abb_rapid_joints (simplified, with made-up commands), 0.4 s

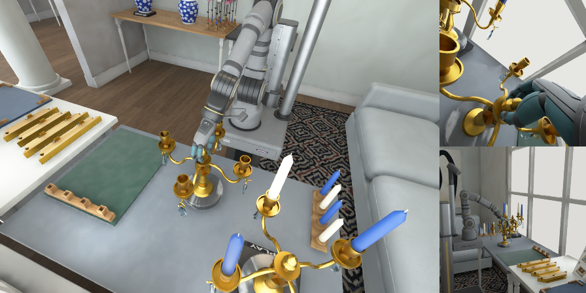R joints 2 -14 -5 136 -16 23 22, 412 -51 191, -1 0 -100, 96 -28 -1, 20, tips 14 24 104, 20 57 105, 5 57 105. Torso joints 494. Base. Camera 812 114 656, -69 -20 -70, -34 94 7
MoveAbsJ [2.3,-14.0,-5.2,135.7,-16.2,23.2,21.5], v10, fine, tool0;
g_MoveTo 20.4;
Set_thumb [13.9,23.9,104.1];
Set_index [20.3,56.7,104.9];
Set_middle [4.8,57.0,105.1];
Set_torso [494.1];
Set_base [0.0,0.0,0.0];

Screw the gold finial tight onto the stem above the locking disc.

MoveAbsJ [16.9,-1.2,24.5,123.1,-43.1,58.2,101.8], v300, fine, tool0;
g_MoveTo 5.8;
Set_thumb [13.9,35.0,101.1];
Set_index [19.0,50.8,103.7];
Set_middle [4.6,48.1,102.1];
Set_base [0.0,-0.1,0.0];
